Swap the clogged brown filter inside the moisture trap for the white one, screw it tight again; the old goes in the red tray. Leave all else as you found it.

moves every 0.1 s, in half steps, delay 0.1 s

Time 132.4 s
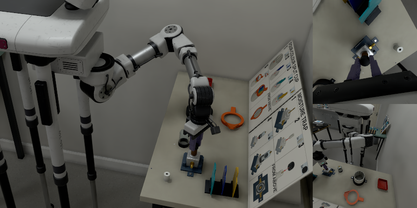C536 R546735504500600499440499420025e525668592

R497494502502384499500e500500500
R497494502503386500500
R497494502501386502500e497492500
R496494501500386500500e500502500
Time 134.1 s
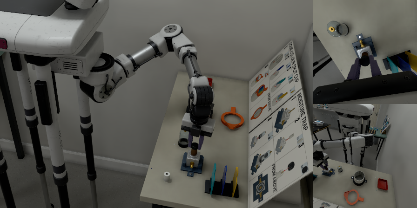C536 R546735504500600500594500466025e525667592

R497496500500506500500
R497496500500524500500
R497496500500548500500
R497496500500580500500e507522503
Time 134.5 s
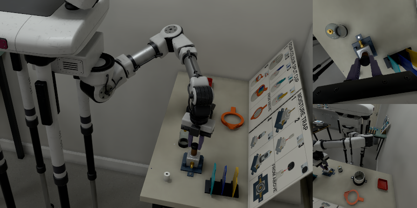C536 R545735504500600500589500455034e526668592

R500500500501602502500
R502502499500612503500e508530501
R500502500498614501500
R501500502500614500500
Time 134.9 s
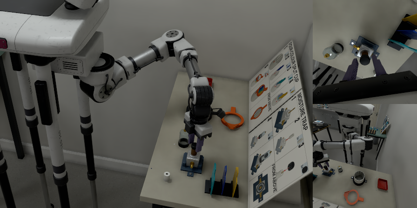C536 R545734504499600500538500407039e527673592

R500500500500614500500e507528500
R500502500501616502500
R500500500500616500500e506526498
R500500500500614500500
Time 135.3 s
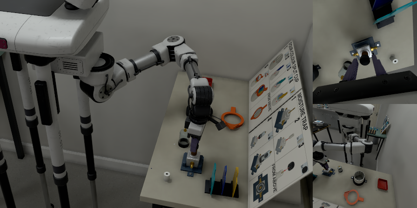C536 R545735504500600500457500410039e528680593

R500500500500614500500e504522499
R500502500500614503500
R500500500501616502500e505518496
R500500500500616500500
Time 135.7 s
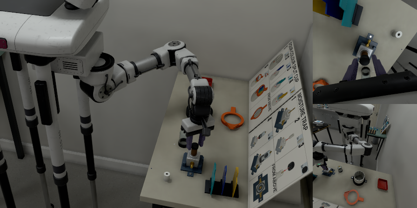C536 R545735504499600500405499470039e530685593

R500500500500614500500e503518498
R500500500498614501500
R500500500498614501500e502516499
R500500500500616500500e496484505
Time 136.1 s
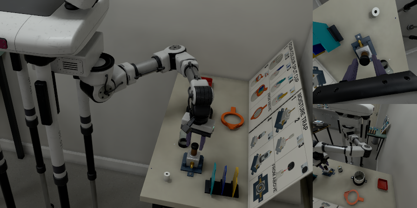C536 R545734504500600500413500550039e530690592

R500500500500616500500e497478502
R500500500500614500500
R500502500500614503500e503518498
R500502500500616503500
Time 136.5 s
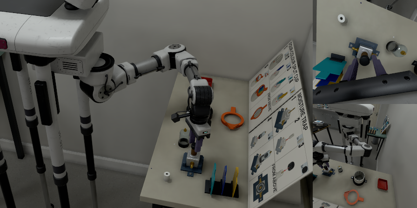C536 R545735504500600500478500597039e530689592

R500500500500616500500e498492504
R500500500498614501500e497478502
R500500500500610500461
R500500500498592501500e500506500
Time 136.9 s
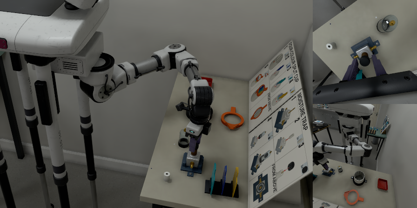C536 R545735504500600500556500583039e530688592

R500502500498564501500
R501498502500514500500
R500498500502466499500
R500500500502424499500e498484501
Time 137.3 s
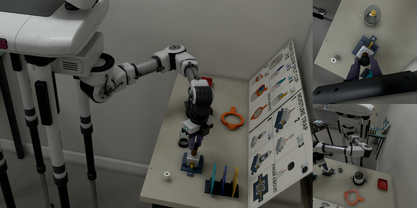C536 R545735504500600500579500562027e530690592

R500500500502398499500
R500498500502386499500e497476502
R500498500502384499500
R500496500502384499500e496470501
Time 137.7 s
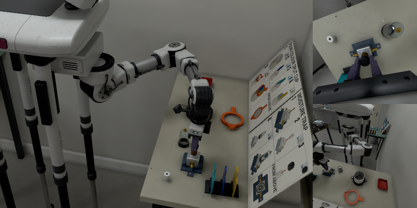C536 R545735504499600500529500596026e530687593

R501496502502386499500
R501494502502386499500e494468499
R501494502503384498500
R501494502503384498500e495464496
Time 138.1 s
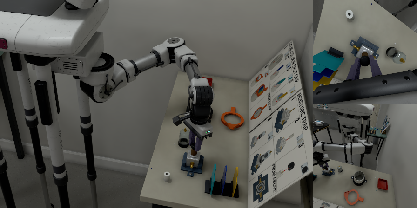C536 R545735504499600499440500580026e529682593

R500494503502386499500
R500494503502386499500e492462499
R500494503503384500500
R500494503503384500500e491458494
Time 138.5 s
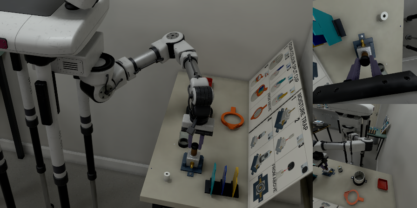C536 R546735504500600499401500511026e527676593

R500494503502384499500
R498494504502386499500e488458494
R498494504503386500500e496482495
R497494502503384500500e500496497
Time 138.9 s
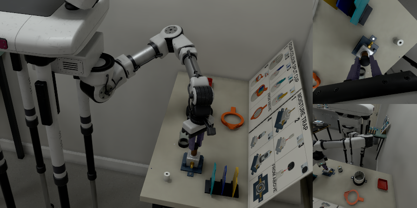C536 R546735504500600499425500434026e526668592

R497494502502384499500
R497494502502386499500e500500500
R497494502502386499500
R497494502501386502500e499494498
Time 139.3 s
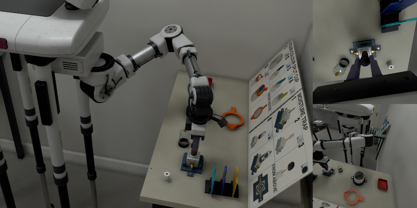C536 R546735504500600500498500400026e525668592

R496494501500384500500e502504499
R497494500502384499500
R497494500500390500500
R497494500500408500500
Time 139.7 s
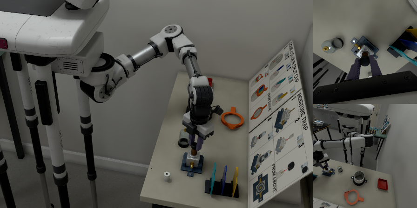C536 R546735504500600500572500431026e525668592

R497494500500432500500e493474493
R497494500500464500500
hold
R497494500500498500500
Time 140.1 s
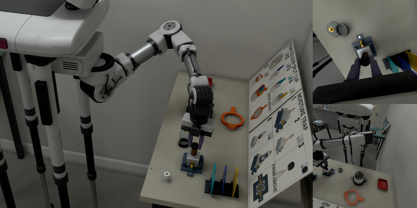C536 R546735504500600500594500465026e524663591

hold
hold
R500498500500500500500
hold
hold
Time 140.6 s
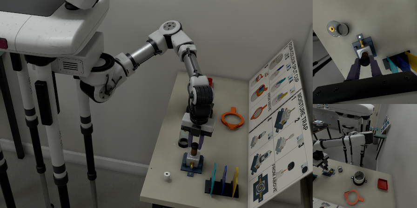C536 R546735504500600500594500467026e524663591

hold
R500500500500500500500
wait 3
R500500500500500500513
R500498500500502500500
R499496498500508500500
R497496500500526500500
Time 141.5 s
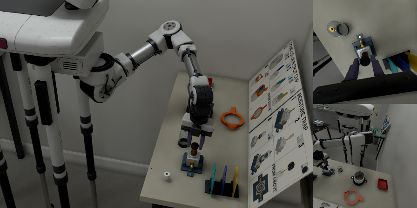C536 R546734504500600500594500466039e524663591

R498498501500548500500
R500500500500578500500e508524504
R500502500501602502500
R500502500501612502500e511536505
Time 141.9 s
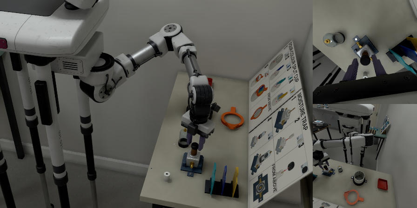C536 R545734504500600500571500430039e525667592

R500500500498614501500e507530503
R500500500498614501500
R500500500500616500500
R500502500500616500500e509532499
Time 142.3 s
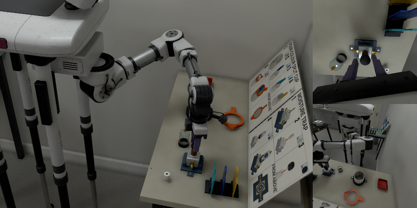C536 R545734504500600499508499400039e527674593

R500500500501614502500
R500500500501614502500e508526497
R500500500500614500500
R500500500498616501500e504524499
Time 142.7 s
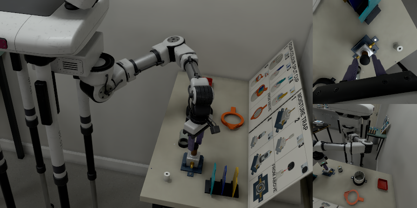C536 R545734504500600500425500434039e529680593

R500502500498616501500
R500502500500614500500e505522496
R500500500500614500500
R500500500500614500500e503518498
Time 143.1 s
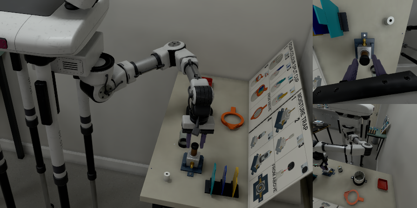C536 R545734504500600500401500511039e530686593

R500500500500614500500
R500500500500616500500e504516495
R500500500498616501500e500506500
R500500500498614501500e495478504
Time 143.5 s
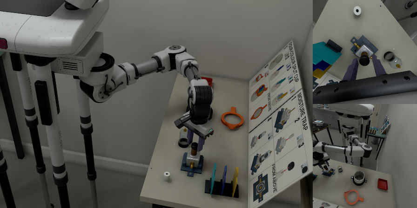C536 R546734504500600500441500581039e530690592

R500500500500614500500
R500500500500616500500e502508499
R500502500500616503500
R500500500500614503500e504514495
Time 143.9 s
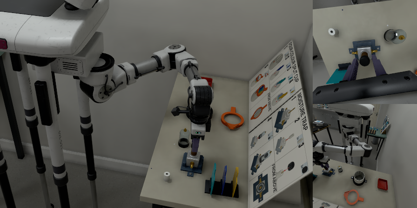C536 R545734504500600500509500600039e530689592

R500500500500610500461e499482498
R500500500500592500500e497474502
R500500500500564500500
R500502500498514501500
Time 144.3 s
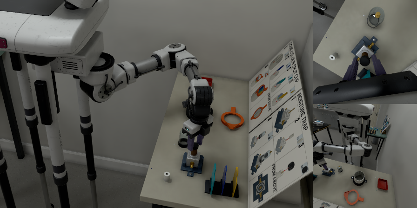C536 R545734504500600501579500562035e530688592

R500500500500466500500e498492501
R500500500500424500500
R500500500500398500500e495478504
R500500500502386499500
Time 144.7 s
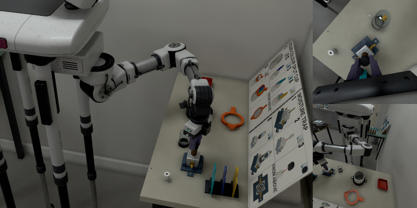C536 R545734504499600500556500583026e530687592

R500498500502384499500e494468502
R501498502502384499500
R501496502502386499500e494470499
R501496502503386498500
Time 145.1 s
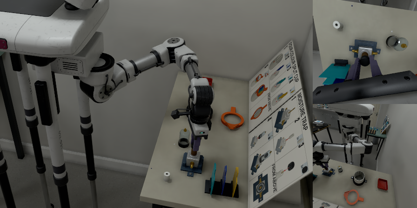C536 R545734504499600499477501597026e529682593

R501496502503384498500e495466496
R501496502502384499500e492462499
R500494503502386499500
R500494503502386499500e491460494
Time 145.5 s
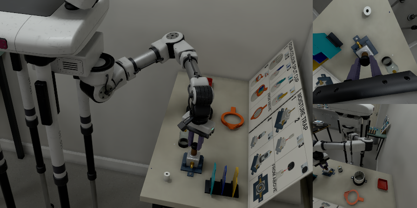C536 R545734504500600499413500549026e527676593

R500494503503384500500
R500494503503384500500e491460494
R500494503502386499500
R498494504502386499500e498492497
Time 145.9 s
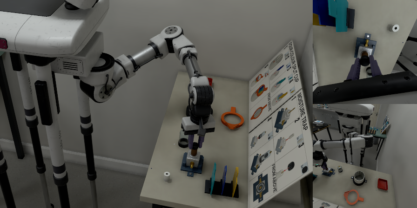C536 R546734504500600499402500479026e526669592

R498494504503384500500
R497496502503384500500e502502499
R497496502502386499500e502502499
R497494502500386500500
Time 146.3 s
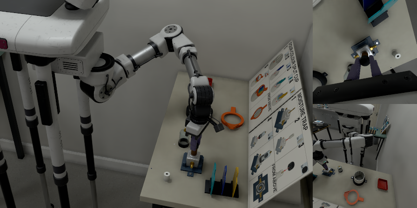C536 R546734504500600500458500409025e525667592

R497496502500384500500e500502500
R497496502503384500500
R498496501500386500500e499496498
R498498501500386500500e501506502
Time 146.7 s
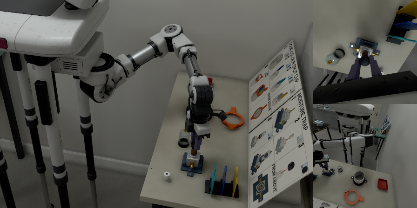C536 R546734504500600500529500404025e525667592

R498500501500388500500
R500500500500408500500
R499500498502434499500
R499500498500464500500
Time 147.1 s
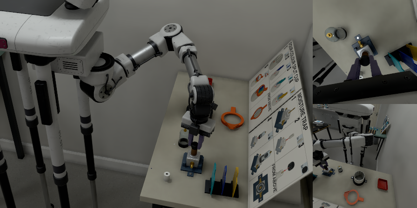C536 R546734504500600500587500451025e525666592

R500500500500486500500
hold
hold
R500496500
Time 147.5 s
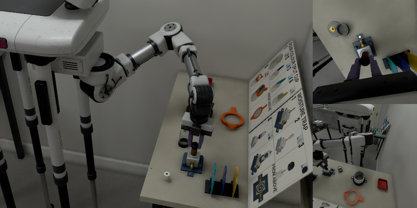C536 R546734504500600500594500466025e525665592

R500494500
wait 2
R500500500
hold
R501496502
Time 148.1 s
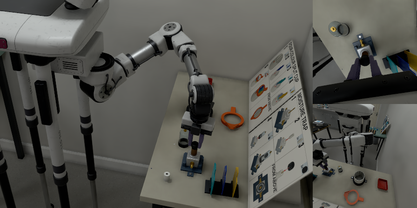C536 R546733504500600500594500466025e525665592

R507480507
R521466515
R546470533500504500500e485494516
R569484551500508500500e485506523
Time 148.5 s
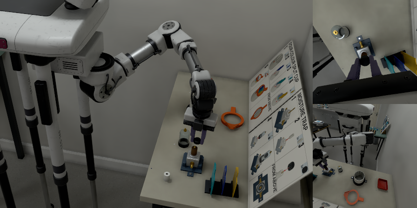C536 R547729505500600500594500466025e524664593

R583500561500510500500e490518524
R582516562501514502500e498528518
R566546551500516500500e503538515
R547574535500516500500e508546511
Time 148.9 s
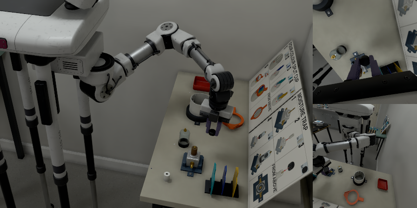C536 R565730518499600500590501457025e522667597

R525592517500516500500e510548507
R508594504502516499500e513546501
R500580500500514497500e510542500
R499560498499510498500e507532500
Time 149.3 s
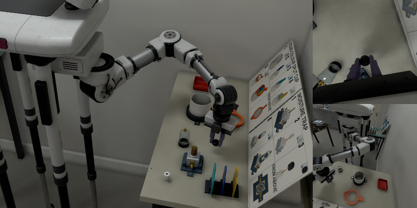C536 R570748521499600500585501447025e524677598

R500532500
R499512498500502500500
hold
hold
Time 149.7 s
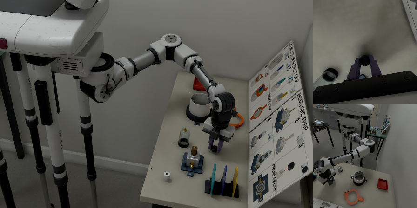C536 R570754521500600500583500444025e525681599

R500506500
R500514500
R500516500
R500514500500500500525
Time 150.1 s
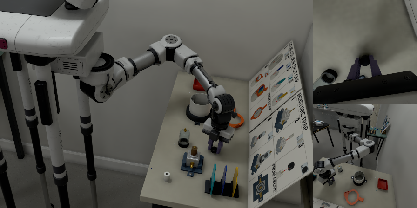C536 R570755521500600500583500444025e525682598

hold
hold
hold
hold
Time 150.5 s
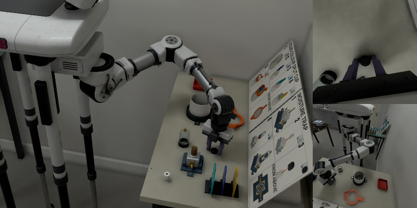C536 R570757521500600500583500444047e525683599

hold
R500502500
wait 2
R500478500
R500450500
R500418500e490454500
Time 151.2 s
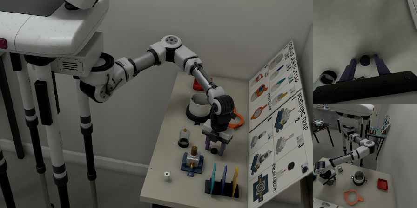C536 R570756521500600500583500444050e525682599

R496400498500498500500e487446499
R483394487e488446497
R465406476500498500496e490450493
R441438456e497460485
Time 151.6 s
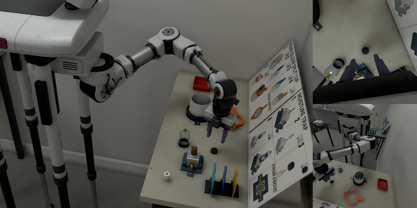C536 R568736520500600500584500445050e523673598

R422472440e503472480
R414498436e511484475
R421514441500498500500e516490474
R446534460e516504481
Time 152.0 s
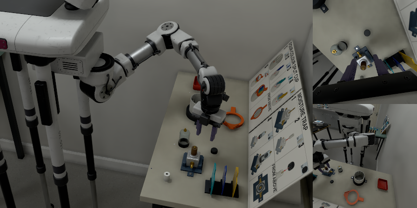C536 R553728510500600500584500445046e523666595

R472550478498498501500e515518489
R490556493e511522495
R496548498e509520496
R497530500
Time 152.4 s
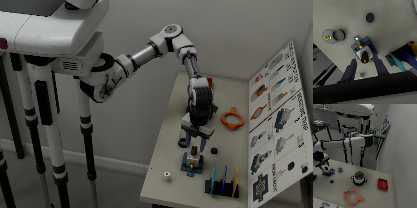C536 R546736504500600500585500447046e526668592

R500510500500500500500
hold
R500500500500500500460
R500500500500500500460
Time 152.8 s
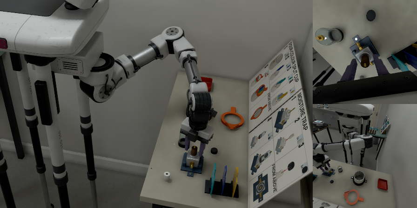C536 R545741504500600500585500447046e527670592

R500500500500500500460
hold
hold
R500500500500500500469
hold
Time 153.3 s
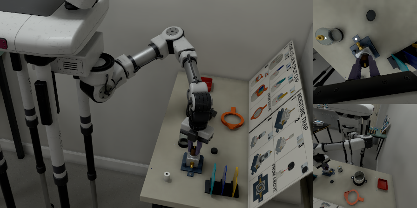C536 R545741504500600500585500447020e527670592

hold
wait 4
R500478500
R500456500
R501440502
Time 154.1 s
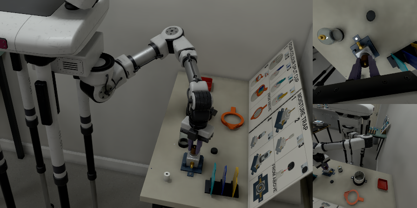C536 R545738504500600500585500447020e526669592

R501438509
R506444533
R512456561e471518548
R515474585e459532567
